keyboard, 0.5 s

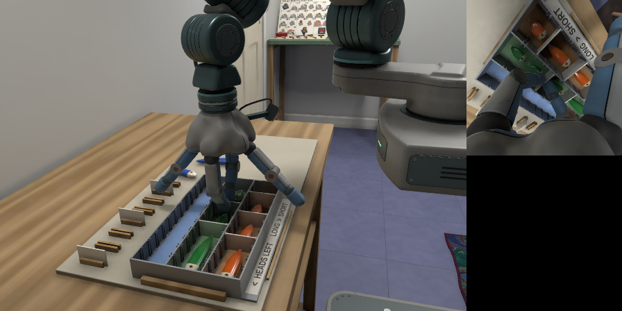R -24 325 573, 3 100 -1, -30 0 -95, 0, tips 0 -9 157, 121 0 141, 0 9 157, -121 0 141. Base. Camera 370, -1 39 92, 100 4 0

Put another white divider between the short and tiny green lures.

> f1 z10 thumb 0 -6 0 middle 0 7 -1
